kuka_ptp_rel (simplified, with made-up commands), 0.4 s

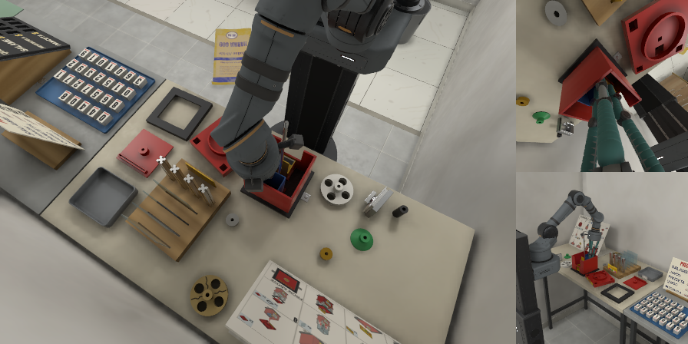R joints -38 45 43 100 -18 60 -21, 498 53 107, -24 1 -97, -1 -100 -1, 15. Torso joints 854. Base. Camera 755 191 754, -35 -21 -91, -50 86 -1

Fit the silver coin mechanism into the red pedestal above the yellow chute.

PTP_REL {A1 0.71, A2 -1.23, A3 -3.02, A4 -0.33, A5 -0.74, A6 3.84, A7 -1.07}
GRIP(15.2)
